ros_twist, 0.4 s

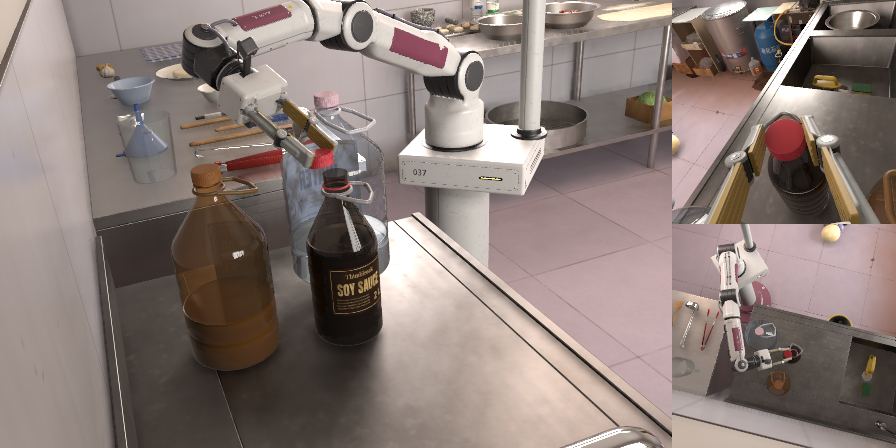R 736 -17 319, 26 84 -48, 96 -29 0, 42. Camera 1620 459 674, -80 -41 -44, -42 91 -8

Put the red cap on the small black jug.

twist: {linear: {x: 0.015, y: 0.044, z: -0.009}, angular: {x: 0.06, y: -0.02, z: 0.02}}
gripper: {position: 0.029}
